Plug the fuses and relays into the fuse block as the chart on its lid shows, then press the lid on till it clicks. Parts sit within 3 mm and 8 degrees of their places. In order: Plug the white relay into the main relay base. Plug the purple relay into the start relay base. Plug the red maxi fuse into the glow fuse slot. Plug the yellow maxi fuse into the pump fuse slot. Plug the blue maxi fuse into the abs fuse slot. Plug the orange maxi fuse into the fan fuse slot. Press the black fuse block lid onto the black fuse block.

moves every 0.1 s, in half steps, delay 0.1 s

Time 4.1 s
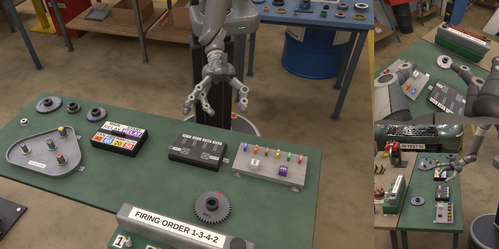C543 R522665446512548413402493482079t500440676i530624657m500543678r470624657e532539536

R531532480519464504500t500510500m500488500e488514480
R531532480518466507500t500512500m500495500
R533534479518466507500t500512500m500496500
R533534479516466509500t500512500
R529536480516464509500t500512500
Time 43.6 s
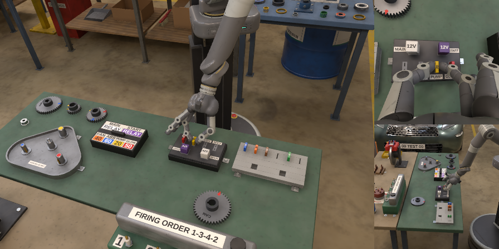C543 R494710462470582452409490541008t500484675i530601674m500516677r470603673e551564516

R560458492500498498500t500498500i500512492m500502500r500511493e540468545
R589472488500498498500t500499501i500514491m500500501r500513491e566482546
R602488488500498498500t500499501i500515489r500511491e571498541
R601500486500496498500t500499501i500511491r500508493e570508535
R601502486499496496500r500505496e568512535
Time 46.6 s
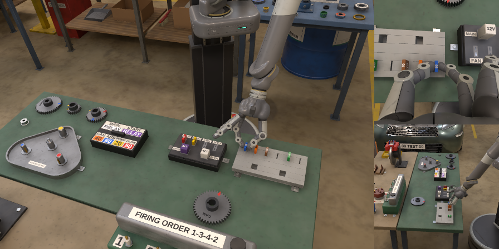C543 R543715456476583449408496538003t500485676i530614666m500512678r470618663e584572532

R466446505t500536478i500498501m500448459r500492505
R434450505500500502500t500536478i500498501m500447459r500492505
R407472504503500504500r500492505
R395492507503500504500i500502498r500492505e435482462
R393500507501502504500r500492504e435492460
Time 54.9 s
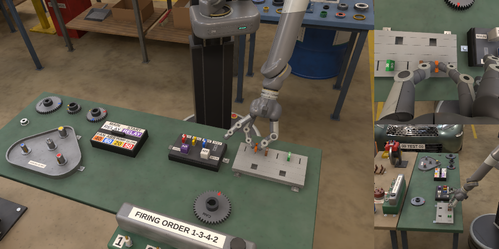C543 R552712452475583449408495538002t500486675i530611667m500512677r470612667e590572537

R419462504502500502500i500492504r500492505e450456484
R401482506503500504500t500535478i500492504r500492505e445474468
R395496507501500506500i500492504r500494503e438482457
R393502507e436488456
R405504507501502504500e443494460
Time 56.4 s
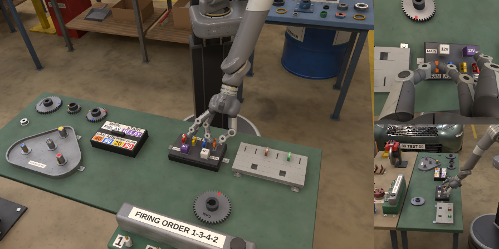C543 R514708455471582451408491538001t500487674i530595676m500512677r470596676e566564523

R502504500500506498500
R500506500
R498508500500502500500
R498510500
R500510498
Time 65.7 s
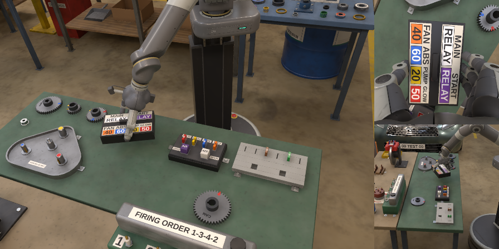C543 R433698473462592494486501599118t500425676i530566678m500566678r470566678e518562512

R547498491500440498500
R547498491500438498500
R545498489500438498500
R543500489500440498500
R543500489500440498500
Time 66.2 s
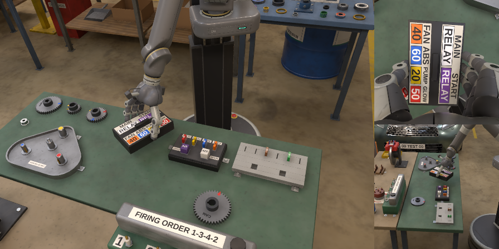C543 R448698469473593474429500570118t500425676i530566678m500566678r470566678e499549528

R542498487498440498500
R541498490500440498500
R538498488500438498500
R540500488499438496500
R540500488499440496500
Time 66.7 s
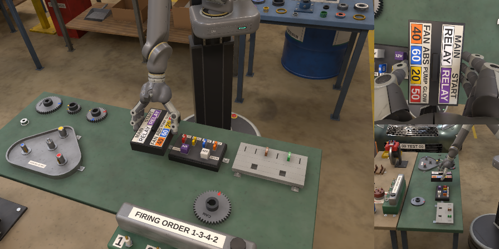C543 R459698466490593464403499524118t500425676i530566678m500566678r470566678e483548538

R540500488500440498500e422528540
R542500485500440498500e425534533
R542502485502440498500
R544502485502440498500
R548502484500440498500
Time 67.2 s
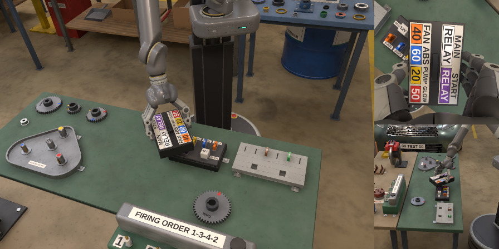C543 R473697461514593466408499460118t500425676i530566678m500566678r470566678e462557547

R550500484500438498500
R554500483500440498500
R559502480500440500500
R565508479500440500500
R563518479502446500500
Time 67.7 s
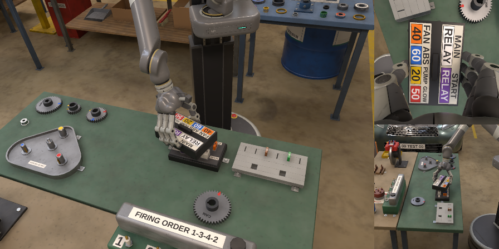C543 R487698457530593478442499419118t500425676i530566678m500566678r470566678e456566544

R538534488500470500500e495546466
R513544495
R500530502500500498500
hold
R500500500
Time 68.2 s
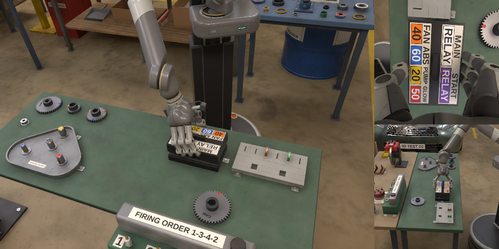C543 R495706455535593487464500407118t500425676i530566678m500566678r470566678e454577537

hold
hold
R498504498500500502500
R498508498498500502500
R500512498
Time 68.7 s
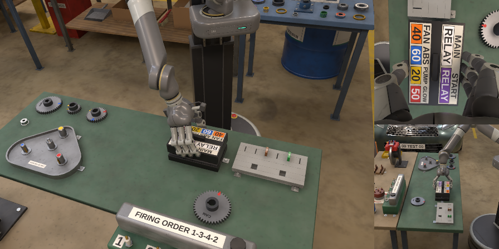C543 R495707454534593486464500407118t500425676i530566678m500566678r470566678e455577536

R498514500
R498514500
R500514500
hold
hold
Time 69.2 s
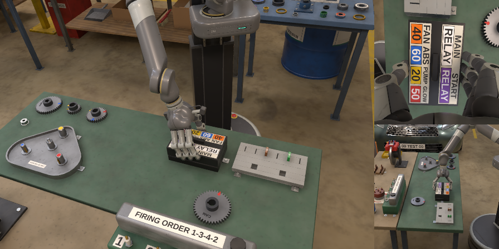C543 R495710454534593486464499407118t500425676i530566678m500566678r470566678e454579535

hold
R500510500
R500518500
R500524502
R500528502t500549498i500473499m500473499r500473499
R500532502
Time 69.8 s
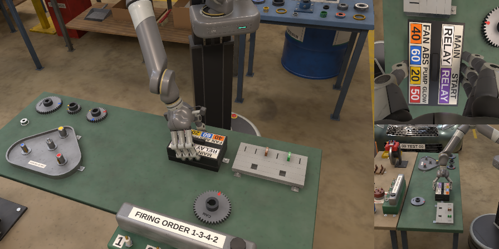C543 R495711454534593486464499407118t500424675i530565678m500565678r470565678e454580535

hold
R500518502
R500504502
R500498502
R500494502
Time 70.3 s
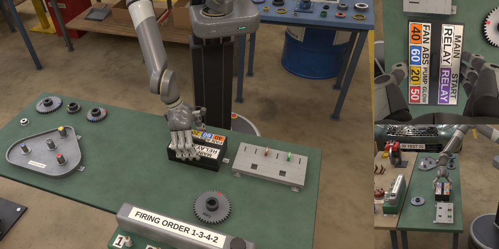C543 R495711454534593486464499407118t500424675i530565678m500565678r470565678e455580535

R500492502
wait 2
Rt500525503i500487501m500487501r500487501
Rt500499500i500500501m500499500r500499500
R500494502t500498500i500501500m500501500r500501500
Rt500498500i500502500m500502500r500502500
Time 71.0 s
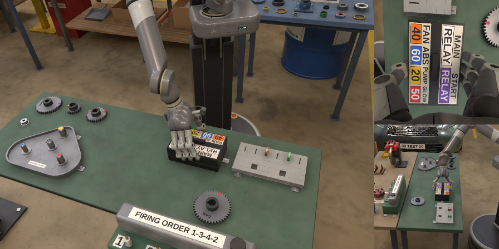C543 R495710454534593486464499407121t500422675i530567678m500567678r470567678e455579535

Rt500497500i500503500m500503500r500503500
Rt500495500i500508500m500508500r500509500
Rt500497501i500509500m500510500r500510500
Rt500501501i500506500m500507500r500506500
Rm500502500
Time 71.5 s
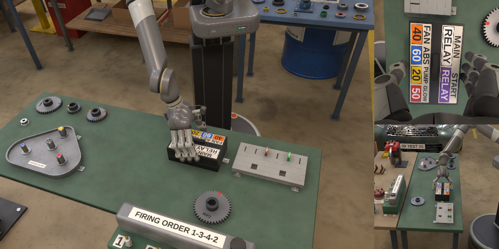C543 R495710454534593486464499407136t500417675i530576678m500576678r470577678e455579535

Rt500503501
R500486500t500495500i500507499m500506500r500507500
R500460500t500492500i500509500m500508500r500509500
R500430502m500507500
R501408506t500497500r500502500e509446535
R507406523500506498500e504440552
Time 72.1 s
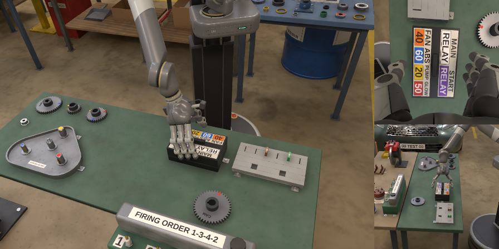C543 R495701454534593486464499407149t500413676i530586678m500585678r470586678e456573538

R511422553498516492500e498436574
R515448583496524489500e492440591
R516478601493534485500e486452603
R517496596493534485500
R515502576496524489500
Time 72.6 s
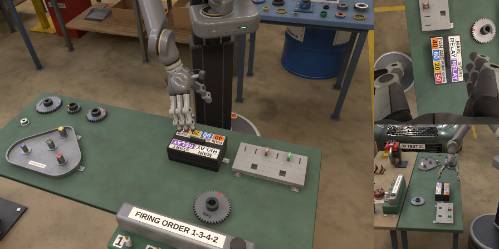C543 R498684471537590475447498415150t500412676i530586678m500586678r470586678e456556560

R509502547498512492500
R504502520499504496500
hold
hold
hold
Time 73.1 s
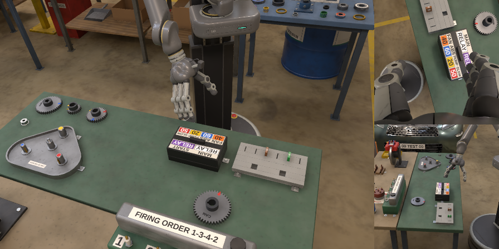C543 R500684482538587468437499422150t500412676i530586678m500586678r470586678e455553570

hold
hold
hold
hold
hold
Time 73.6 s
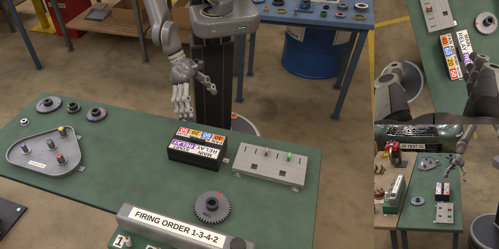C543 R500684482538587469438499422150t500412676i530586678m500586678r470586678e454553570

hold
hold
hold
hold
hold
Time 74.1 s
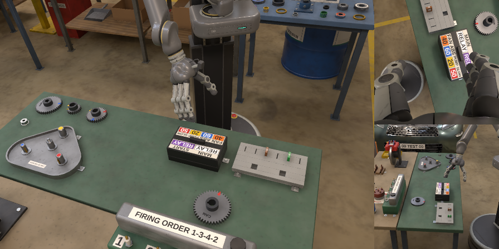C543 R500684482538587469438499422150t500412676i530586678m500586678r470586678e454553570

done
